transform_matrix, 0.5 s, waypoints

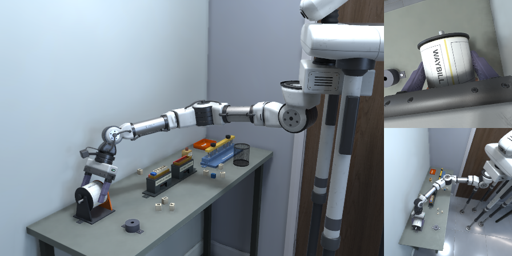R 924 166 73, 20 46 -87, 92 -39 1, 81. Base. Camera 354 1330 704, 18 -94 -29, -98 -19 1
matrix: 0.331 0.922 0.199 0.924 0.800 -0.386 0.459 0.166 0.500 0.007 -0.866 0.073; gripper: 0.081
base: 0.000 0.000 0.000

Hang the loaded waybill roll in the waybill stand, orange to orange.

matrix: 0.328 0.923 0.200 0.924 0.801 -0.384 0.458 0.165 0.500 0.010 -0.866 0.070; gripper: 0.106
base: -0.001 0.000 0.000
